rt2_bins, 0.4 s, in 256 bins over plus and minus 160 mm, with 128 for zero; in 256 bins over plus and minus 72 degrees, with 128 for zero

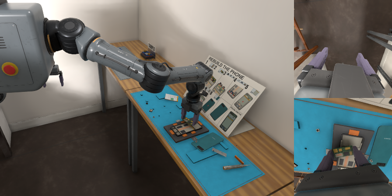R 35 -765 867, 0 1 -100, -82 -58 -1, 61. L 463 -22 893, 0 0 -100, 0 -100 0, 94. Base. Camera -787 -368 1572, 82 -17 -55, -18 -98 3

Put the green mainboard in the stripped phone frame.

0 118 103 123 128 128 96 98 128 128 128 128 128 128 0 128 128 128
